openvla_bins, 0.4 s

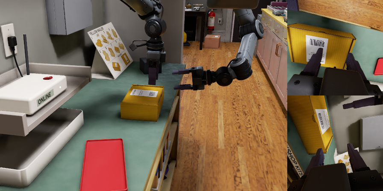R 144 -69 1384, -98 6 20, -13 -93 -34, 60. L 40 -67 1265, -3 93 36, -17 35 -92, 60. Base. Camera 1350, 0 -93 -36

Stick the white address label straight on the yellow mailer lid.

done
